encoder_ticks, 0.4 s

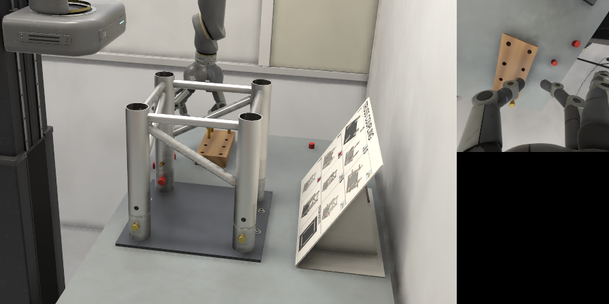R joints -25 56 21 121 -64 15 -104, 322 311 124, -9 6 -99, -95 -31 7, 30, tips 0 -28 176, 30 119 162, 0 25 178, -30 125 157. Torso joints 978. Base. Camera 629 -1359 775, -12 91 -41, 99 15 4
1764,2685,2290,3430,1317,2219,862,30,0,-28,176,30,119,162,0,25,178,-30,125,157,978,0,0,2048

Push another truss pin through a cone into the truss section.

2020,2809,2476,3385,1310,2232,601,30,0,-28,176,30,124,156,0,25,178,-30,124,157,978,0,0,2048
